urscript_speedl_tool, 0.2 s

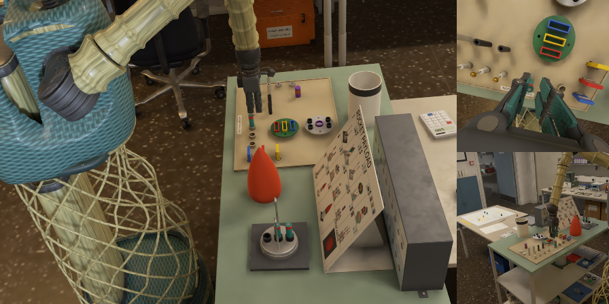R -69 1235 1603, 0 100 -1, -6 -1 -100, 21. Base. Camera 1349, -9 67 74, 99 13 0

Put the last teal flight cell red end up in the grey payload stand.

speedl(in_tool([-0.028, -0.002, 0.016, 0.00, 0.00, 0.00]), a=5)
rq_move(187)
set_base([0.000, 0.000, 0.00])
